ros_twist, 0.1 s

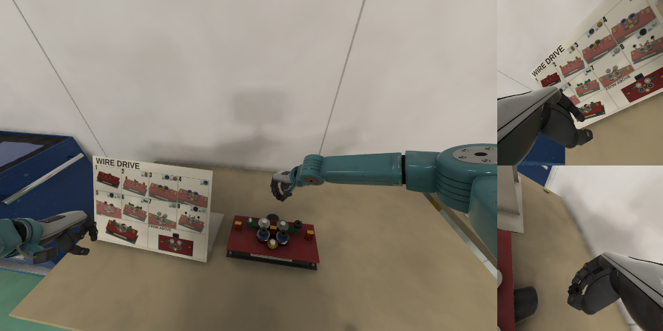R 583 -178 93, 0 0 -100, 93 37 0, 17, tips 15 30 124, 24 62 125, 7 63 125. L 411 371 164, 0 0 -100, -100 1 0, 9, tips 15 -29 125, 15 -64 125, 6 -44 74. Base. Camera 131 -9 598, 79 -9 -61, -11 -99 0

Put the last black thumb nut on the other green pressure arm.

right_twist: {linear: {x: -0.071, y: 0.094, z: 0.061}, angular: {x: 0.07, y: -0.07, z: 0.70}}
right_gripper: {position: 0.003}
right_thumb: {thumb_x: 0.000, thumb_y: 0.000, thumb_z: 0.000}
right_index: {index_x: 0.000, index_y: 0.000, index_z: 0.000}
right_middle: {middle_x: 0.000, middle_y: 0.000, middle_z: 0.000}
left_twist: {linear: {x: 0.000, y: 0.000, z: 0.000}, angular: {x: 0.00, y: 0.00, z: 0.00}}
left_gripper: {position: 0.010}
left_thumb: {thumb_x: 0.000, thumb_y: 0.000, thumb_z: 0.000}
left_index: {index_x: 0.000, index_y: 0.000, index_z: 0.000}
left_middle: {middle_x: 0.000, middle_y: 0.000, middle_z: 0.000}
cmd_vel: {linear: {x: 0.000, y: 0.000}, angular: {z: 0.00}}
